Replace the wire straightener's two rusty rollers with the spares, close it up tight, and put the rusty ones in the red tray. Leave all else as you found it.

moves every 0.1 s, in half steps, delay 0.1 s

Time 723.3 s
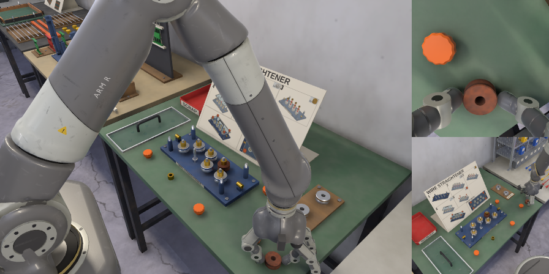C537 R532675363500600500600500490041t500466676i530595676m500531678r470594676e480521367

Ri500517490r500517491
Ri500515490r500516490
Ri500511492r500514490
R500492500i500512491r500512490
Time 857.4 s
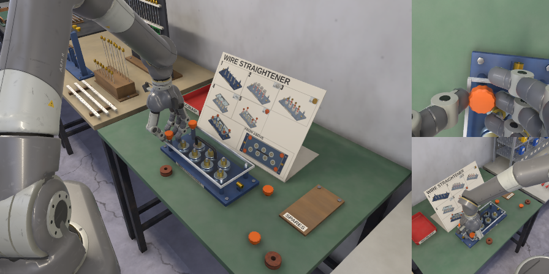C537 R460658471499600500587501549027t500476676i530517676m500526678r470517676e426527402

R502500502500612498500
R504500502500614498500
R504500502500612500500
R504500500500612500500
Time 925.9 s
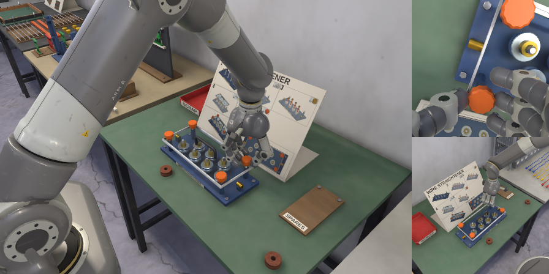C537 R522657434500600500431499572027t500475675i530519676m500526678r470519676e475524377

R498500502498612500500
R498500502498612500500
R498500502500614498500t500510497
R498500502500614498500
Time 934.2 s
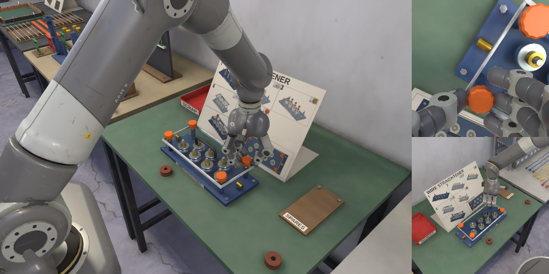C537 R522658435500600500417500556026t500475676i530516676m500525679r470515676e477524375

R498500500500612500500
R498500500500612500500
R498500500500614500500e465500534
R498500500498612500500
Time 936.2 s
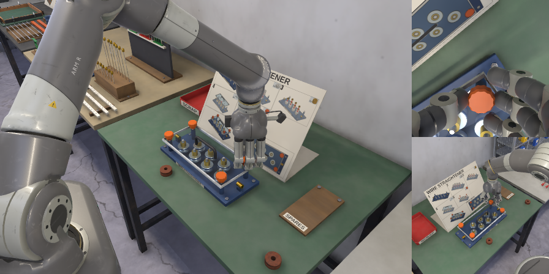C537 R522658435500600500482500402026t500475676i530516676m500525679r470515676e443537408

R500500498500610500500
R500500498500612500500
R500500498500612500500e463552536
R500500498500612500500i500499500m500487497
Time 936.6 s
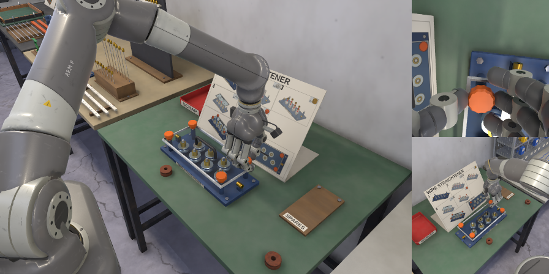C537 R522658435500600500414500449026t500475676i530516676m500525679r470515676e435546415

R500500498500598500500
R500500498500554500500
hold
hold
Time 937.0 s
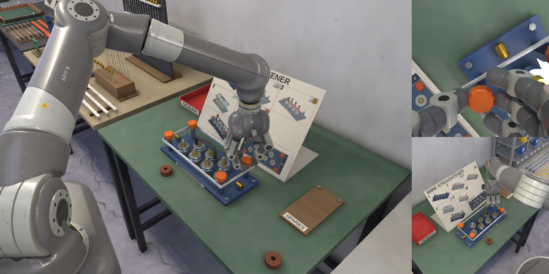C537 R522658435500600500400500493026t500475676i530515676m500525679r470515676e432553419

Rt500510497m500488497
R498500498500498500500t500504499m500495499
R498500498500490500500t500499500m500501500
R500500498500474498500t500498500i500502500m500502500r500502500
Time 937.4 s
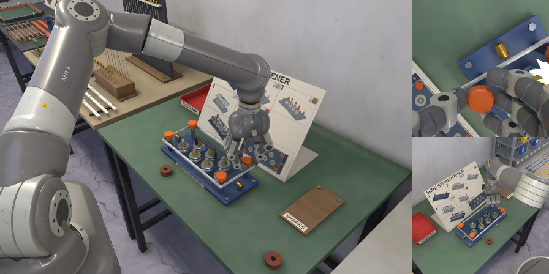C537 R522658435499600500401500489028t500474676i530515676m500525679r470515676e432552418

R500500498500438498500t500498500i500504500m500503500r500504500
R498500500500402500500t500497500i500505500m500504500r500505500
R500500500500388500500t500493500i500511501m500506500r500511501
R500498500500386500500t500492499i500511501m500504499r500511501
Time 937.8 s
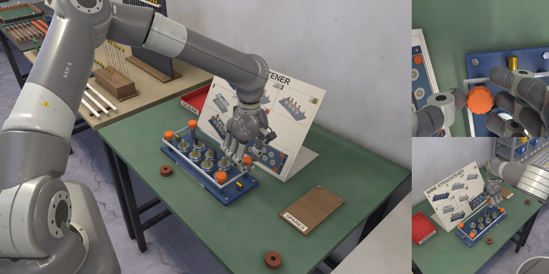C537 R522658435500600500427500432036t500470676i530520676m500530680r470521677e437544413

R500498500500384500500t500496499i500509501r500509501
R500498500500384500500t500499500i500505501m500500499
R500500500500386500500t500502501i500503501
R500500500500386500500
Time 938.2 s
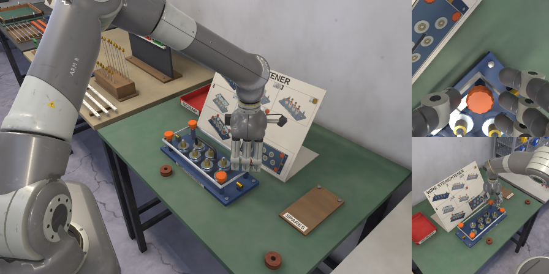C537 R522658435500600500507500400042t500466676i530529678m500531678r470529678e445535406

R500500500500386500500t500501500r500501500
R500498500500386500500m500499500
R500498500500386500500
R500498500500386500500
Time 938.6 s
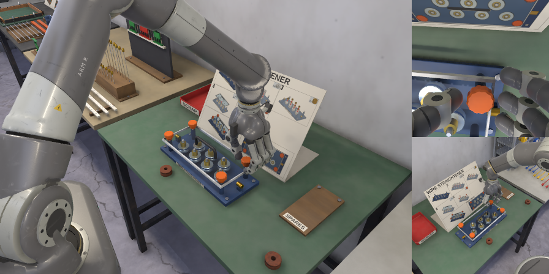C537 R522658435500600500581500442040t500467676i530530678m500531678r470530678e453529398

R500500498500384502500
R500500500500386502500
R500500500500386500500e529490473
R500498500500386500500
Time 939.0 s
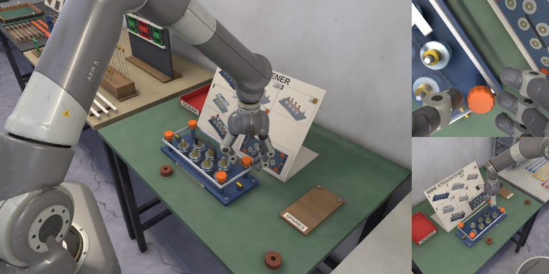C537 R522658435500600500596500526040t500467676i530530678m500530678r470530678e460525391

R500500498500386502500
R502500500500386500500
R502500500500386500500
R498500500500386500500
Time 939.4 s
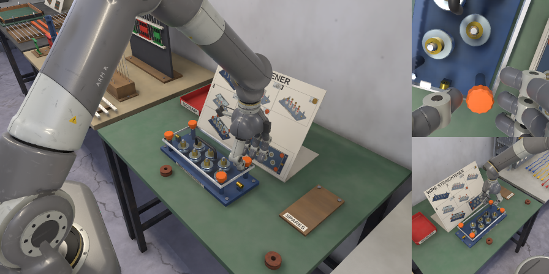C537 R522658435500600500541500591040t500467676i530530678m500530678r470530678e467524384

R500500500500386502500
R500500498500386502500e526500477
R500500498500386500500
R498500500500386500500
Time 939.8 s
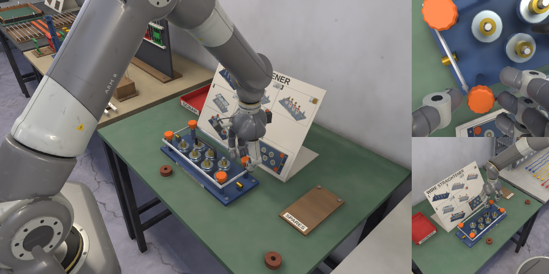C537 R522658435500600500456500590040t500467676i530530678m500530678r470530678e473524379

R500500500500386500500
R502500500500390500500
R500500500500392500500
R500500500500390500500
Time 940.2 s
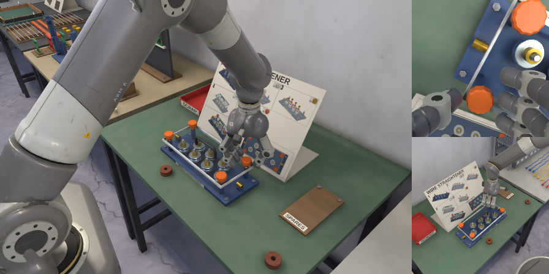C537 R522658435500600500403500525040t500467676i530530678m500530678r470530678e480525373

R500500500500390500500
R500500500500394500500
R500500500500426502500
R500500500500468502500
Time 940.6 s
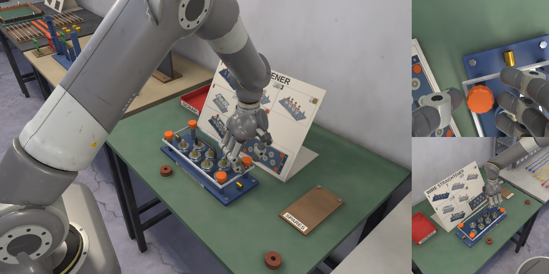C537 R522658435500600500411500454040t500467676i530530678m500530678r470530678e485526368

hold
hold
Rt500502500i500498500m500498500r500499501
Rt500510500i500490500m500489500r500491501
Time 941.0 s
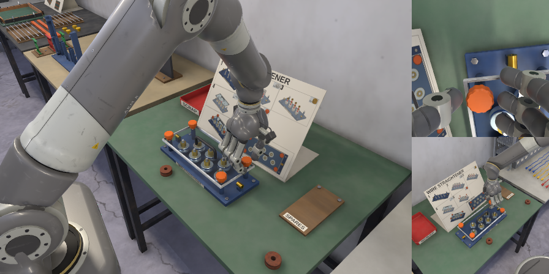C537 R522658435500600500413500451039t500467676i530530678m500530678r470530678e485526368

Rt500512500i500488500m500489500r500489500
Rt500503499i500498499m500498499r500498499
Rt500506498i500499499m500497498r500499499
Rt500511495i500498498m500493497r500498498
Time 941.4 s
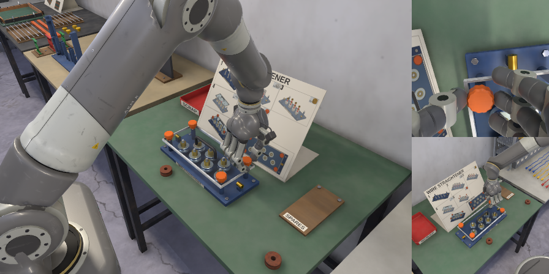C537 R522658435500600500413500451029t500473676i530523677m500525678r470524678e485526368

Rt500513495i500496498m500492497r500495498
R500498498500522500500t500513496i500494499m500490498r500494499
R498498498500554500500
R498498498500582498500m500490497r500498500
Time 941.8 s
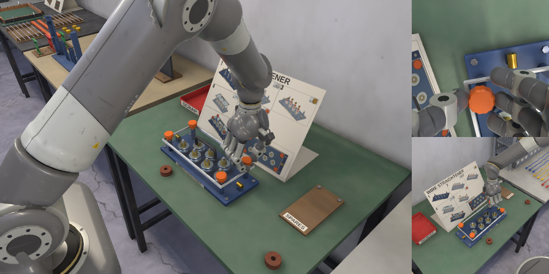C537 R522658435500600500405500468027t500475675i530518676m500525678r470518676e484526369

R498498498500602498500t500513496i500498500m500489497r500498500e469488527
R498498498500610500500m500488497
R496498500500612500500
R496498500500614500500
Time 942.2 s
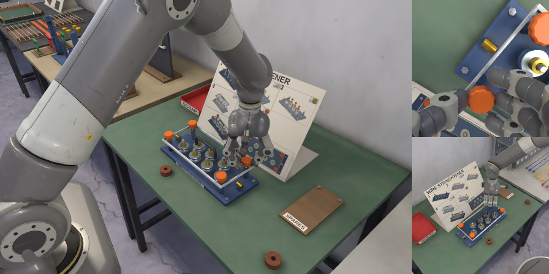C537 R523658435500600500411500546026t500476675i530516676m500526679r470517676e478524374

R496498500500614500500t500513496i500499500m500487497r500499500
R498500500500614500500
R498500502500614500500
R496498502500612500500e463500534
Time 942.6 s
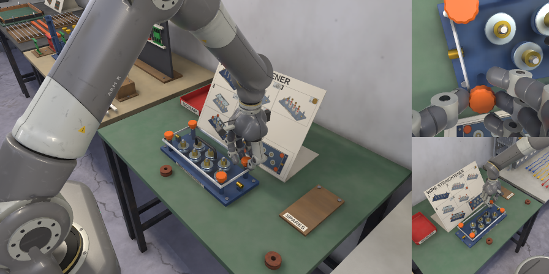C537 R522658434500600500478500598026t500476676i530515676m500526679r470516676e473524379

R498500502500612500500
R498500502498614500500
R498500502498614500500
R500500504500612500500
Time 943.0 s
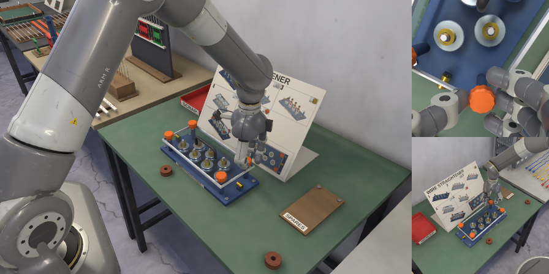C537 R522658434499600500559500580026t500476676i530515676m500526679r470516676e465524386

R500500502500612498500
R500500502500612500500
R502500502500612500500
R502500502500612500500
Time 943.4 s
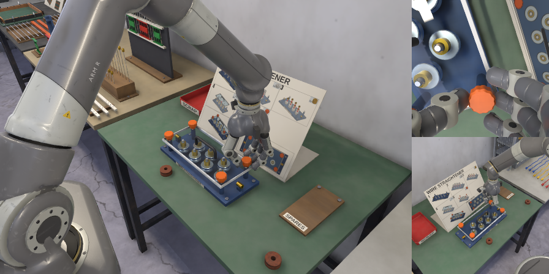C537 R522658435500600500600500508026t500476676i530515676m500526679r470516676e459526392

R502500502498614500500
R502500500498612500500
R502500500500612500500e461522536
R504500498500612500500
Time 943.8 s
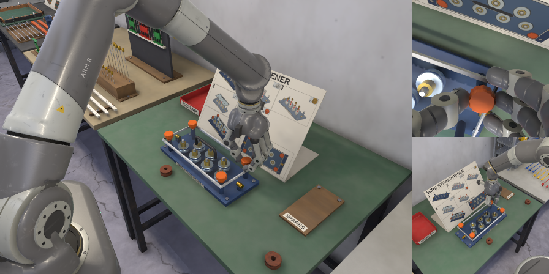C537 R522658435500600500571500429026t500476676i530515676m500526679r470516676e451530400

R504500498500612500500
R502500498500612498500
R502500498500612498500
R502500496500612500500
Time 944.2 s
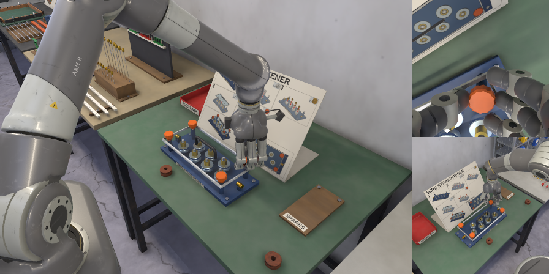C537 R522658435500600500493500400026t500476676i530515676m500526679r470516676e443536407

R502500496500612500500
R500500496500612500500
R500500496500612500500
R500500496500612500500
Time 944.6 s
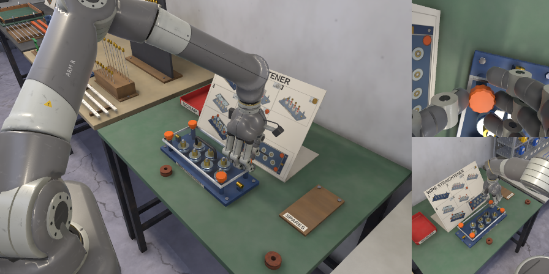C537 R522658435500600500420500440026t500476676i530515676m500525679r470516676e436545414

R500500496500610500500
R500500496500578500500m500486496
R499500492498534500500
hold
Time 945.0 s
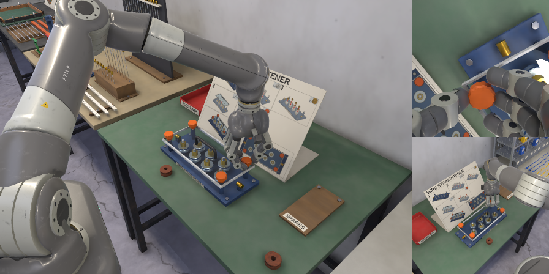C537 R522658436500600500400500492025t500476676i530515676m500525679r470516676e432552418

hold
R500498498500500500500
hold
Rt500514495i500498499m500485495r500498499
hold
R500500500
hold
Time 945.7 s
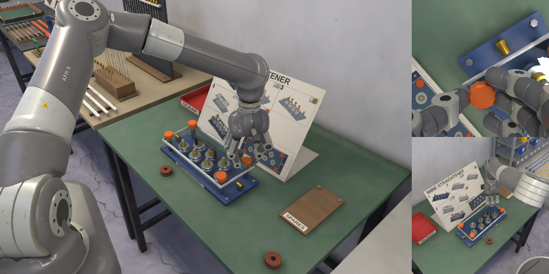C537 R523658436500600500400500493025t500477676i530513675m500525679r470514675e432552418

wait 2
Rt500511496m500487496
Rt500505498m500494498
Rt500499500i500501500m500501500r500501500
Rt500498500i500502500m500502500r500502500
Rt500497500i500504500m500503500r500504500
Rt500496500i500505500m500504500r500505500
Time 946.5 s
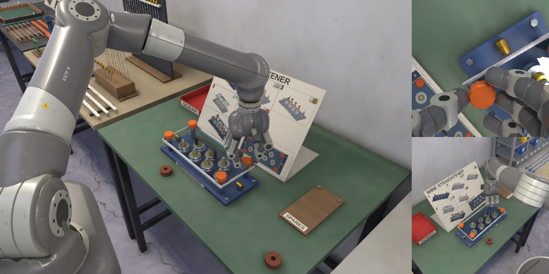C537 R522658436500600500400500493029t500474676i530515675m500528679r470516675e432552418

Rt500489500i500514502m500508500r500513502
Rt500489500i500516502m500507499r500515502
Rt500492500i500514502m500504499r500513502
Rr500508501
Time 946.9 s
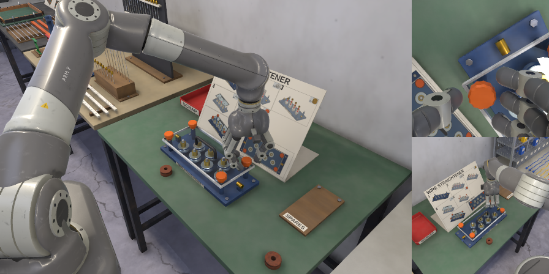C537 R522658436500600500400500493046t500465676i530530677m500535679r470530677e432552418

Ri500504501
Rr500502501
R500498498
R499482494500498500500i500501500r500501500
R497462492500494500500
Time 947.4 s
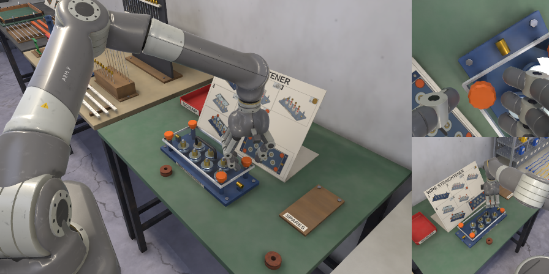C537 R522658436500600500400500492047t500464676i530534678m500535678r470534678e432551418

R486450505500462500500
R473448529500422500500
R454458559498406500500
R438474581498408500500
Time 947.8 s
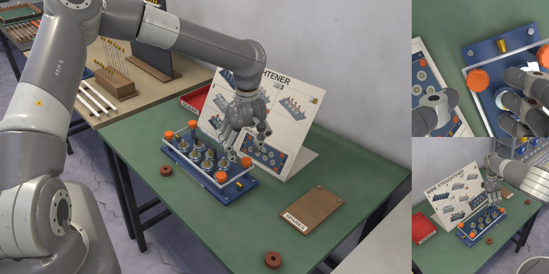C537 R518647440500600501411500454048t500463676i530534678m500535678r470534678e429540412

R429490592500410500500
R425496594500408500500
R425498592500406500500
R423500594500406502500
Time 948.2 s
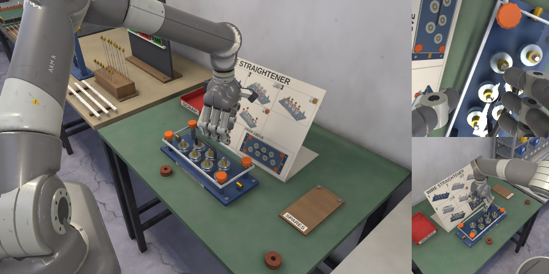C537 R502645459501600500462500407048t500463676i530534678m500535678r470534678e426537410

R425502594500410502500
R427506592502414500500
R436520579502408500500
R448538564500402502500
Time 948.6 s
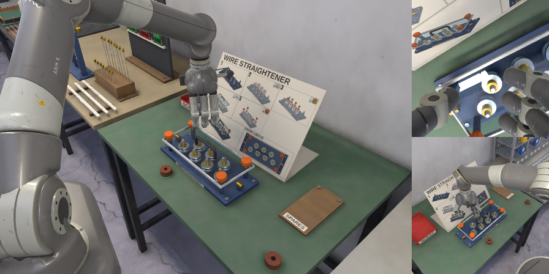C537 R486646480501600500531500405048t500463676i530534678m500535678r470534678e426540412

R472548539500424502500
R489550515502458502500
R498538500504482502500
R500522498502496500500
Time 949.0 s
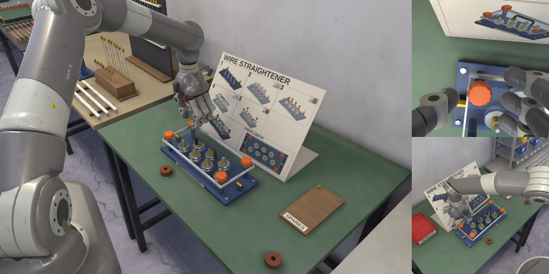C537 R480656487500600499572500431048t500463676i530534678m500535678r470534678e429544414

R502510498
hold
hold
hold
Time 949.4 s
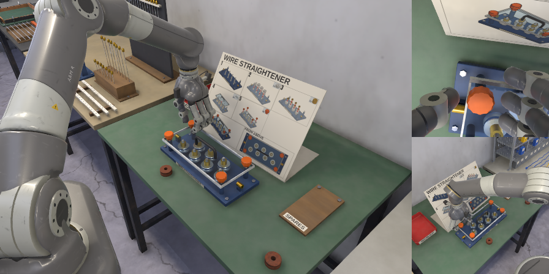C537 R480658487500600500572500431048t500463676i530534678m500535678r470534678e429545415

Rt500503500i500498500m500497500r500498500
Rt500511500i500489500m500488500r500489500
Rt500512500i500488500m500487500r500488500
Rt500512500i500488500m500487500r500488500
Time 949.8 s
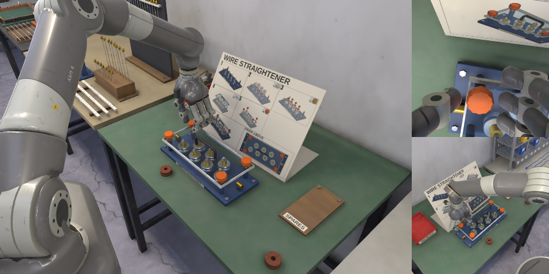C537 R480658487500600500572500431032t500471676i530527678m500526679r470527678e429545415

Rt500503499i500499500m500498499r500499500
Rt500505498i500500499m500497498r500500499
Rt500510496i500499499m500494497r500499499
Rt500513495i500496498m500492497r500496498
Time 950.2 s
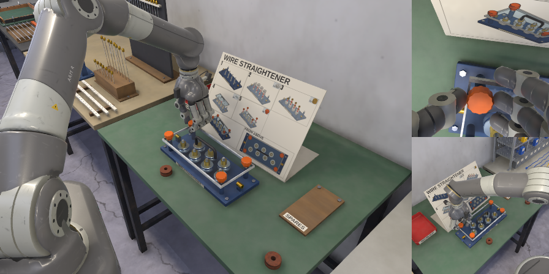C537 R480658487500600500572500431028t500474676i530523677m500525678r470523677e429545415

hold
R502498498500524500500t500513496i500495499m500490497r500495499
R502498498500556500500m500489497
R502498498500582500500i500498500e469520511
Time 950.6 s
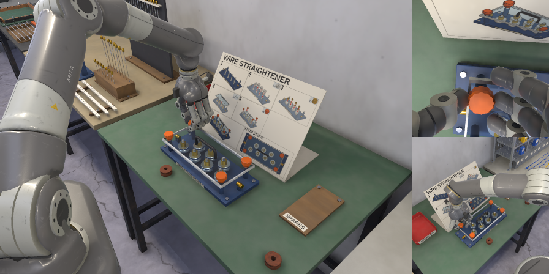C537 R480658487500600500557500418026t500476675i530518676m500525678r470518676e427546415

R504498498500600500500i500499500m500488497
R506498499500608498500
R506498497500610498500
R506498497500610500500
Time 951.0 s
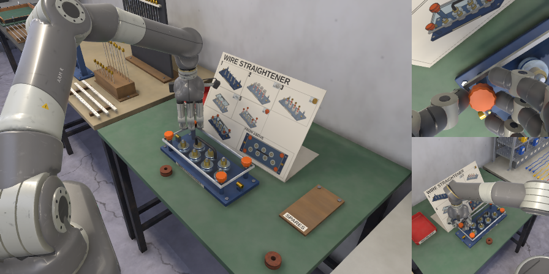C537 R479658487500600500483500401026t500476675i530517676m500525678r470517676e419552418

R508500495500610500500
R511500493500610498500
R509500493500606498500
R505500493500574500500
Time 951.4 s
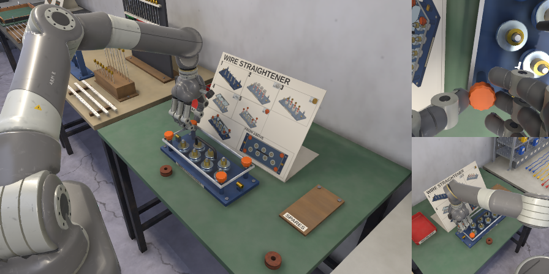C537 R480658487500600500417500444026t500476675i530517676m500526679r470517676e414558421

R501500494500530500500
R502500496500508500500
Rm500487496
R500498498500500500500
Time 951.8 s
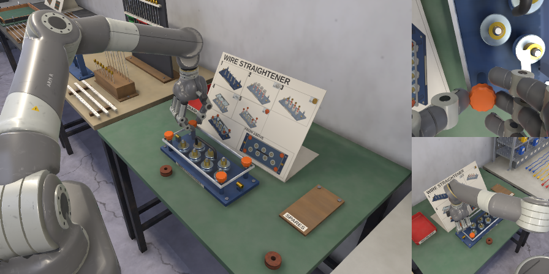C537 R480658487500600500411500455026t500476675i530517676m500526679r470517676e413560421

hold
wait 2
R500500500500500500500
hold
R500498498t500512496i500499500m500486496r500499500
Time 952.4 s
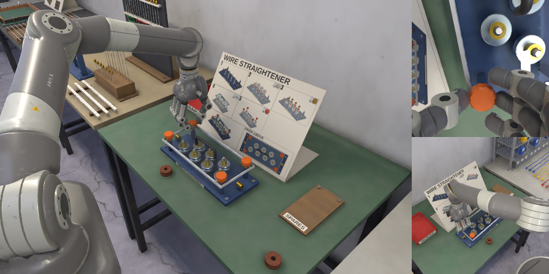C537 R480658488500600500411500454026t500477675i530517676m500526679r470517676e413560421

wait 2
Rt500506498m500492498
Rt500501500m500499500r500501500
Rt500499500i500502500m500501500r500502500
Rt500497500i500504500m500503500r500504500
Rt500496499i500505500m500504499r500505500
Rt500493500i500510501m500507500r500510501
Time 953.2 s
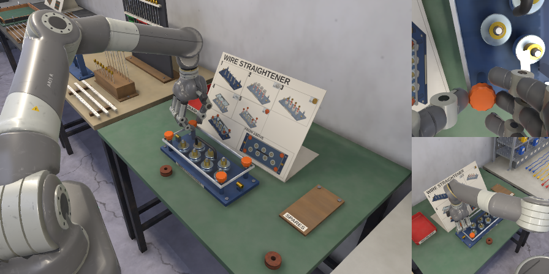C537 R480658487500600500411500454031t500474676i530519676m500528679r470519676e413559421

R500500500t500489500i500513501m500507499r500513501
Rt500492501i500512502m500504500r500512502
hold
Ri500504501r500504501
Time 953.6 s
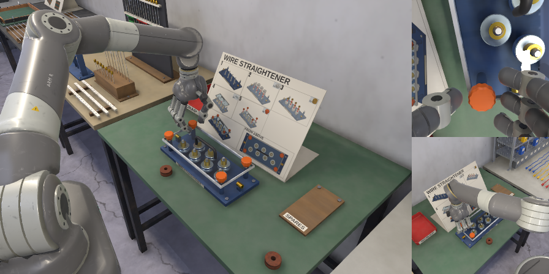C537 R480658487500600500411500454046t500465676i530531677m500535678r470531677e413560421

R500494498500502500500
R500480496500504500500t500499500e488506501
R500470496i500501500r500501500e484506500
R500470498
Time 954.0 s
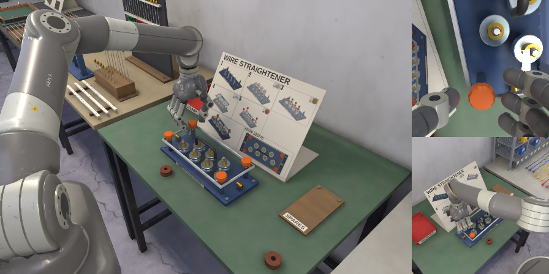C537 R480655487500600500410500456047t500464676i530534678m500535678r470534678e411560421

R502476500
hold
R500496500
hold
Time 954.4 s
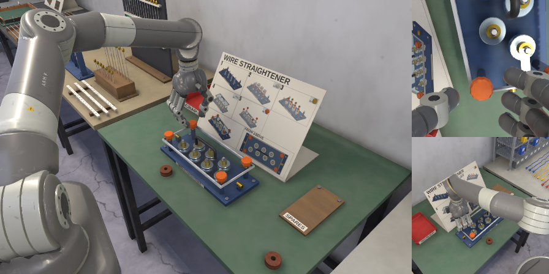C537 R480651487500600500410500456048t500464676i530534678m500535678r470534678e411559420

hold
Rt500498500i500504501m500502500r500504501
Rt500485504i500525504m500514503r500525504
Rt500465505i500556499m500534504r500556499
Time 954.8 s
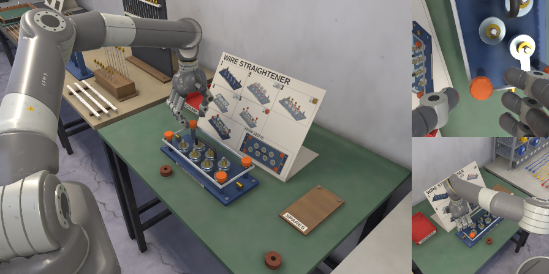C537 R480651487500600500410500456053t500461677i530540680m500538679r470540680e411559420

Rt500452501i500572486m500547500r500572486
Rt500458497i500558481m500539497r500558481
Rm500526495r500533484
Rt500486496i500516490r500516490
